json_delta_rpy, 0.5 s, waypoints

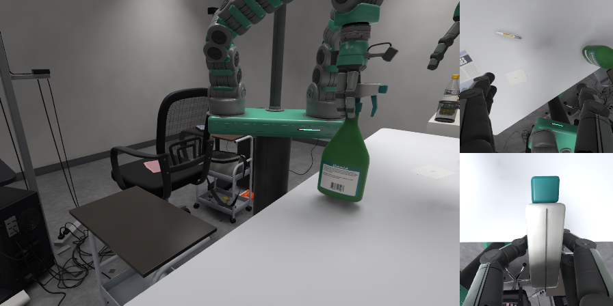R 624 160 985, 9 4 -99, 88 -46 7, 8, tips 0 -13 143, 12 23 147, -12 1 144. L 535 419 1087, 0 0 -100, 25 -97 0, 126, tips 0 75 145, 12 -74 147, -12 -74 147. Camera 1280 -12 1097, -94 -14 -32, -15 99 0

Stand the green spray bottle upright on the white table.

{"right": {"position": {"x": 0.4, "y": -1.1, "z": -14.3}, "rotation": {"roll": 0.3, "pitch": -0.1, "yaw": 0.0}, "grip": 0.00, "thumb": {"thumb_x": 0.0, "thumb_y": 26.0, "thumb_z": -15.0}, "index": {"index_x": 0.0, "index_y": -38.0, "index_z": -21.0}, "middle": {"middle_x": 0.0, "middle_y": 0.0, "middle_z": 1.0}}, "left": {"position": {"x": 0.0, "y": -0.3, "z": 0.0}}}
